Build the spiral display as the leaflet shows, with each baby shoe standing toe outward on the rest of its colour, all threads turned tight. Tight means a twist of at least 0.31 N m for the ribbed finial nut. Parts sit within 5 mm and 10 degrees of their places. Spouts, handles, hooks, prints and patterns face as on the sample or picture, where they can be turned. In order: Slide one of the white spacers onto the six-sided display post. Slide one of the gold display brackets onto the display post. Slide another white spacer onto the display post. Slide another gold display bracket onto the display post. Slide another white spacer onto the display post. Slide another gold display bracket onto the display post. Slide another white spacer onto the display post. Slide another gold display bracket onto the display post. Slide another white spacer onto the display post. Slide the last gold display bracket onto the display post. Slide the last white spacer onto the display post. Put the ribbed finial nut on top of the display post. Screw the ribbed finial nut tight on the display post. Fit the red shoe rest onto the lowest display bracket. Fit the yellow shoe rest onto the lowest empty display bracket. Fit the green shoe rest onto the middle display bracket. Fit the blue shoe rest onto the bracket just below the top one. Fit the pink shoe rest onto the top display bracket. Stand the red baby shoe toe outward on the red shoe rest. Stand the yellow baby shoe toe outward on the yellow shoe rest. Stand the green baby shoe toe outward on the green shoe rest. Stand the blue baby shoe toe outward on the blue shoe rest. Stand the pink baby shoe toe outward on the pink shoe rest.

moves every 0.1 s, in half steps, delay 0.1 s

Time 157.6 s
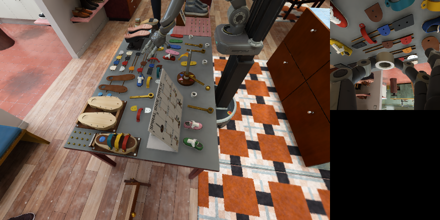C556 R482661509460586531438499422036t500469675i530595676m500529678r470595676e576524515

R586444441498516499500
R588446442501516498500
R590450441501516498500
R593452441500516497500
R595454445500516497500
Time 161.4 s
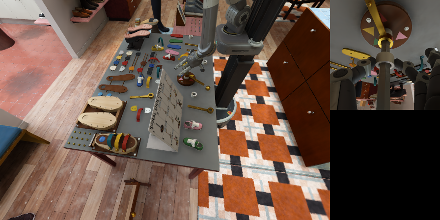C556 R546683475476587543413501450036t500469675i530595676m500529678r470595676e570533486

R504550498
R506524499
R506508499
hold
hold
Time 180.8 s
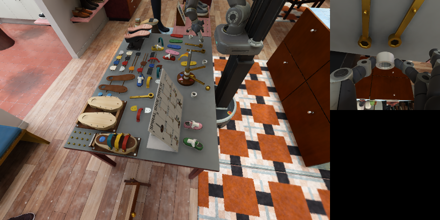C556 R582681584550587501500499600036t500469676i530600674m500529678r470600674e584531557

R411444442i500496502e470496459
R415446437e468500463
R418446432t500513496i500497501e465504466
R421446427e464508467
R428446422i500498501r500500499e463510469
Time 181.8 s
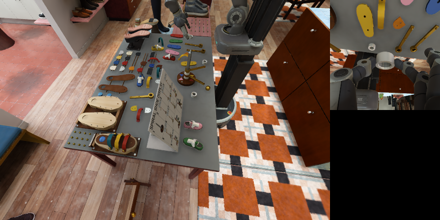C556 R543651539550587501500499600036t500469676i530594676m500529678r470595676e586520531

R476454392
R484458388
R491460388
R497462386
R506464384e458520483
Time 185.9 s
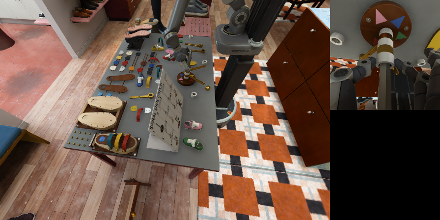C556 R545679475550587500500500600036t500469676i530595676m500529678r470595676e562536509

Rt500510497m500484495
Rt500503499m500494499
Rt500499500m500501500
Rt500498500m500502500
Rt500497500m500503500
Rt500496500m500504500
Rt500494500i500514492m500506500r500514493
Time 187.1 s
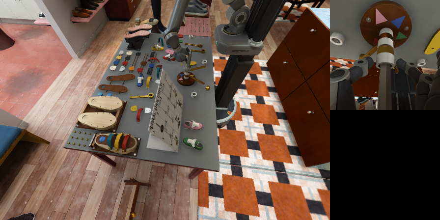C556 R545679475550587500500500600052t500461676i530620660m500537678r470622659e562535509

R476452500r500502498e486512512
R474422499r500503497e502498511
R480400498t500498500m500502500r500503497
R491388499r500503497
R499388504r500503497
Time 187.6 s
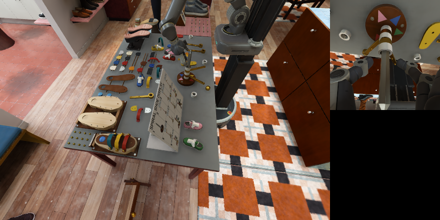C556 R538659475549587500500500600054t500460676i530624657m500538678r470619662e573526511

R496400527i500500499r500503497
R492422553500496497500r500503497
R486458586500496497500i500501499
R484490606501496498500i500503497
R488510614501494498500i500503497e447532544
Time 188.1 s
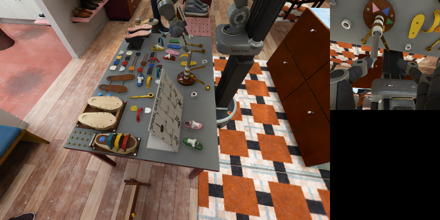C556 R535639493549587501498500600056t500459676i530621660m500539678r470616665e585519516

R494520616500494500500i500505496r500506495
R500528615500494500500i500503497
R505532614501494498500
R513536610500494500500i500504496r500505496
R522538608502494501500i500503497r500505496
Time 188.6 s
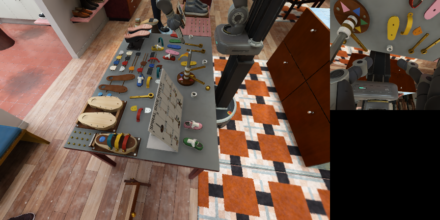C556 R534646522550587503493501600056t500459676i530620661m500539678r470618663e583521526

R530540607502494501500r500505496
R535544603502494501500r500504496
R540548599502494501500i500503497
R548548595502494501500e457540550
R556550591502494501500i500503497e460540553
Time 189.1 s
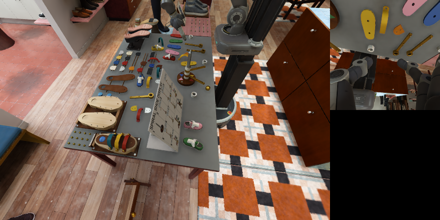C556 R544659553550587506488501599056t500459676i530618663m500539678r470624657e582523536

R562552585502494501500i500503497e463538550
R567552579502494501500i500503497
R571554577502494501500
R576554573i500505496
R581554569502496501500
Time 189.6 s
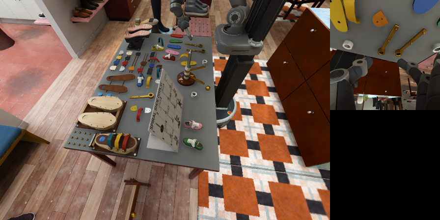C556 R560672574549587508483501599056t500459676i530616665m500539678r470624657e581527547

R584556564502494501500
R586556558502494501500i500505496
R588558555502496501500i500504496
R586556551502496501500e477548550
R574548540502496501500i500504496
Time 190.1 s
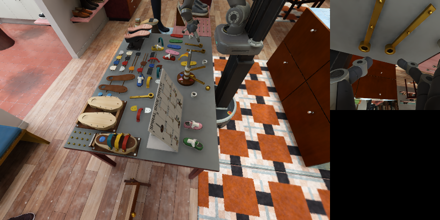C556 R583688590549587509480501598056t500459676i530621660m500539678r470624657e581535560

R555536529
R530520516
hold
R503502500501498498500
hold
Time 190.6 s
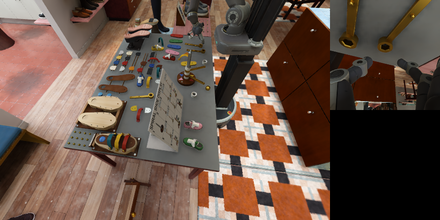C556 R593694595548587510478501598056t500459676i530621660m500539678r470624657e580538564

hold
hold
hold
R505502503
hold
hold
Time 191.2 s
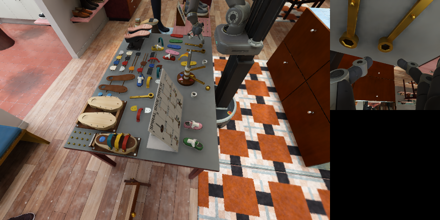C556 R593694596549587511478501597056t500459676i530621660m500539678r470624657e580538564

hold
R504528501502500501500
R506550502
R503554502i500505496
R502546501t500504500i500503497m500496500
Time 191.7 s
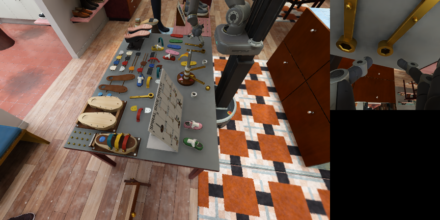C556 R593702596549587511478500598056t500459676i530622659m500539678r470624657e574545567

R504534501t500512500m500488500
R504524501i500501499m500488500
R504514501t500512500m500489500
Rt500506498i500498502m500490496r500498502
Rt500516494i500493506m500473489r500494505
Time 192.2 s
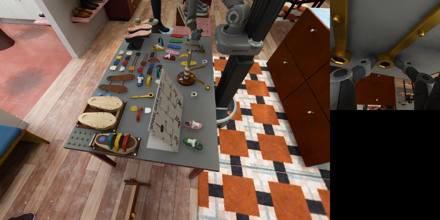C556 R593707596548587511478500598038t500469676i530624657m500530679r470624657e571549568

Rt500526489i500493506m500458479r500493506
R503498500t500528489i500492506m500459480r500492506
R501476498t500530488i500492506m500457479r500492506
R493452495502502501500i500492506m500457480r500492506e518468485
R468434483502510501500i500492505r500492505
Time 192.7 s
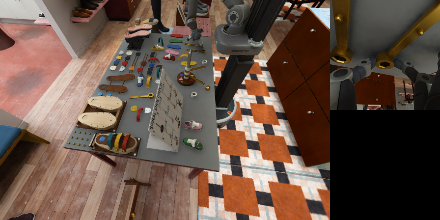C556 R592702595548587511478500598035t500469675i530613667m500528677r470613666e574544566

R444428468500518500500i500492505r500492505
R429432455498522499500i500492505r500492505
R424438449498524499500i500492505r500492505
R423440443500526500500i500493504r500492504
R425442440500528500500r500493503
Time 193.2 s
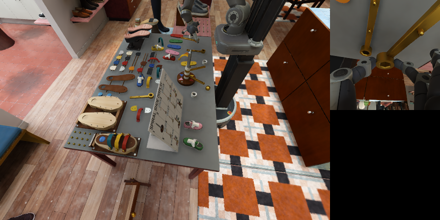C556 R575685584549587502496499600035t500470675i530602673m500528677r470602673e580532556

R428444435497530500500
R431444432497530500500i500498501r500496502
R436446428497530500500e475508483
R440446421498530499500e476510485
R446446418500530500500
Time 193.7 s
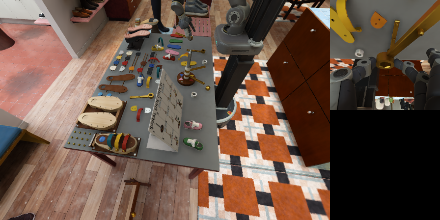C556 R554667563548587487527499596035t500470675i530598675m500528677r470595676e583527547

R451448417499532502500
R459448412497532500500
R464448409497532500500
R471450406497532500500
R479452402497534500500
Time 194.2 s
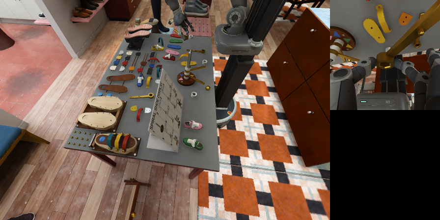C556 R542654541542587475552499585035t500470675i530598675m500528677r470594676e588520536

R487454400499534502500
R494456398499532502500
R501458395497530500500
R506460394498530499500
R512462396498530499500
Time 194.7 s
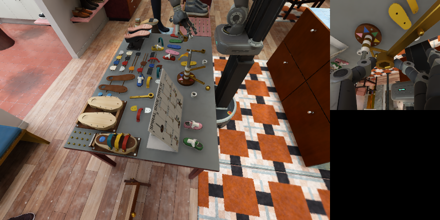C556 R539641509531587463577499563035t500470675i530598675m500528677r470594676e599513524

R519466393497530500500
R526472391499530502500
R529476396499528502500
R528486412497524500500
R522494435497518500500
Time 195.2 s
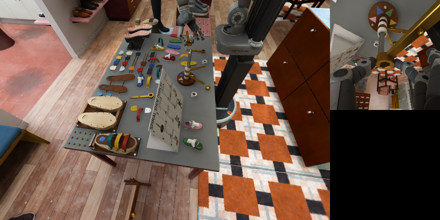C556 R544634483521587456591500542035t500470675i530598675m500528677r470594677e615509515

R513498465
hold
hold
hold
hold
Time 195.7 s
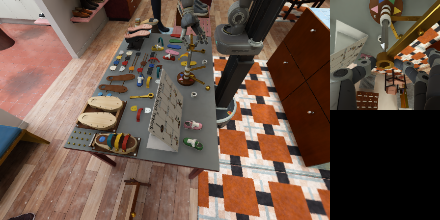C556 R546634477518587454593500537035t500470675i530598675m500528677r470594676e617509514

hold
R504498498
hold
R504498498
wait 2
R502506501503504500500
R500516500506508499500
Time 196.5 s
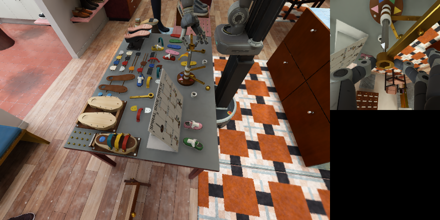C556 R546634477518587454593500537035t500470675i530598675m500528677r470594676e617509514

R501526498
R503532500
R504536501502500501500
R504540501e411520525
R504556498
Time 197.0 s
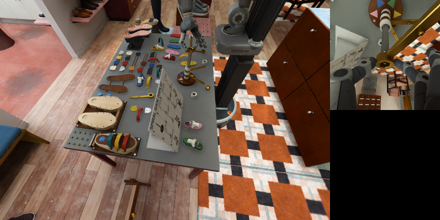C556 R545642477517588456594499534035t500470675i530598675m500528677r470594676e610510516

R503574500
R503582500
R504582501
R504580501
R503576500
